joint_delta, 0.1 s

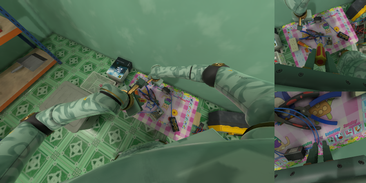R joints 77 32 -89 68 72 -71 128, 606 -258 329, 7 -12 -99, 86 51 0, 14. L joints 74 17 -77 129 72 -103 48, 424 -68 588, 13 -48 -87, -98 -17 -5, 25. Torso joints 18. Camera 298 -17 1013, 38 -11 -92, -29 -96 0

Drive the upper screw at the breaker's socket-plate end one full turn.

R478467509431491527519500 L500500500501500500501490
